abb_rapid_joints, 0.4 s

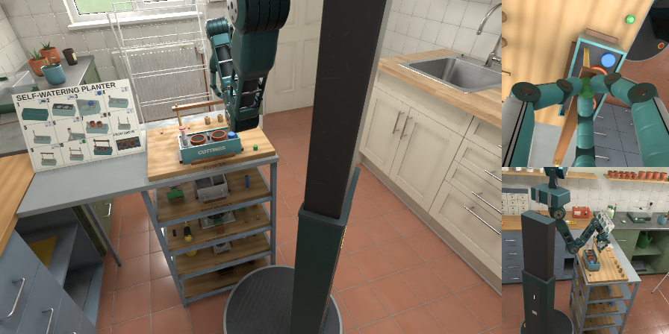R joints 42 18 131 -13 -110 -170, 338 -267 242, 0 -1 -100, -49 87 -1, 11, tips 0 -13 151, 13 7 152, -12 7 152. Torso joints 842. Base. Camera -188 588 661, 36 -71 -61, -90 -43 -4
MoveAbsJ [42.2,18.5,131.0,-12.9,-110.1,-170.5], vmax, fine, tool0;
g_MoveTo 11.0;
Set_thumb [0.0,-12.7,150.8];
Set_index [12.8,7.4,151.9];
Set_middle [-12.0,6.9,152.1];
Set_torso [842.2];
Set_base [0.0,0.0,0.0];

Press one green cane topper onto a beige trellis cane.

MoveAbsJ [42.5,17.2,129.4,-12.2,-107.9,-169.8], vmax, fine, tool0;
g_MoveTo 9.5;
Set_thumb [0.0,5.1,140.3];
Set_index [-16.0,-6.5,132.2];
Set_middle [16.9,-7.0,131.3];
Set_torso [841.2];
Set_base [-0.2,0.0,0.0];
